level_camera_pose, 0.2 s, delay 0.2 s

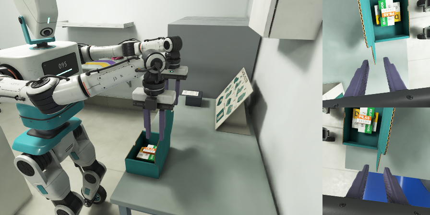R -22 405 557, 0 100 0, 97 0 -25, 36. L 48 405 823, 0 100 0, -97 0 25, 36. Base. Camera 650, 0 47 88, 100 0 0
R495601389500600500597500475036 L512601456500600500403500525036 B500500500

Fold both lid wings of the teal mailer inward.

R496614389498600500597502475036 L513614456498600501403497525036
